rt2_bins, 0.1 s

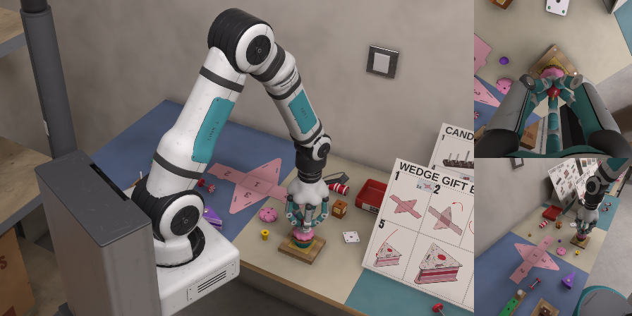R 476 10 98, 0 0 -100, -97 -25 0, 19, tips 0 -17 146, 17 -5 146, 10 15 147, -11 15 147, -17 -6 146. Base. Camera -401 -798 1190, 50 62 -60, 78 -62 1

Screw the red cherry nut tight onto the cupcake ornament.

0 128 128 128 128 128 128 248 128 128 128 128 128 128 128 128 128 128 128 128 128 129 128 128 128 128
